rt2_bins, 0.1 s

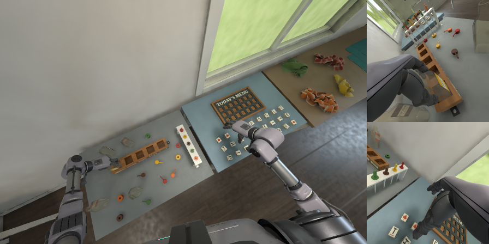R 350 -330 1092, 0 0 -100, 91 42 0, 96, tips 15 -12 123, 26 105 124, 5 106 125, -16 106 122, -40 102 103. L 347 464 887, 0 0 -100, -26 97 0, 53, tips 15 -12 124, 23 -80 126, 5 -80 125, -12 -43 56, -28 -40 51. Base. Camera 215 -11 1789, 35 -7 -93, -20 -98 0

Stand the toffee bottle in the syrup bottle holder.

0 128 128 128 128 128 128 0 128 128 128 128 128 128 128 128 128 128 128 128 128 128 128 128 128 139 128 128 128 82 128 130 128 128 125 128 128 124 128 128 128 130 128 128 130 128 128 128
